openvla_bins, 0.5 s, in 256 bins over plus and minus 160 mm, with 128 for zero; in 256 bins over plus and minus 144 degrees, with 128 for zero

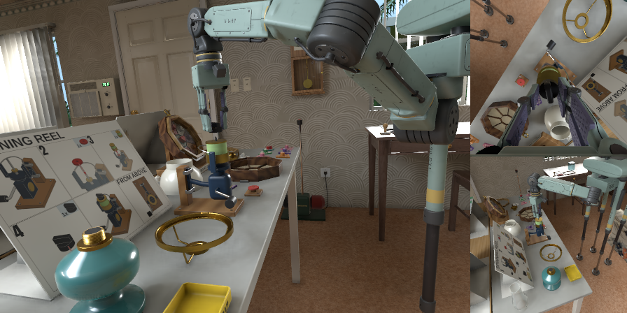R -52 -87 779, 8 98 20, -92 15 -36, 33. Camera 306, -8 -98 -20

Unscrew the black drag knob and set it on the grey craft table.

181 109 188 129 142 130 0
